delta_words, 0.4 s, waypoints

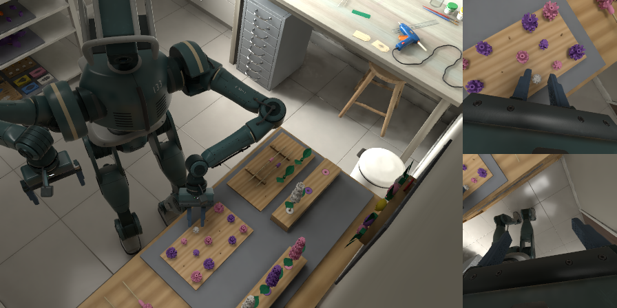R -374 984 553, 0 100 0, -86 0 -52, 110. L -14 1281 616, 3 84 -53, -100 0 -6, 31. Base. Camera 1369, 7 82 58, 100 -8 0

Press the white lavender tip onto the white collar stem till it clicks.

L right 1 down 48 B500500500
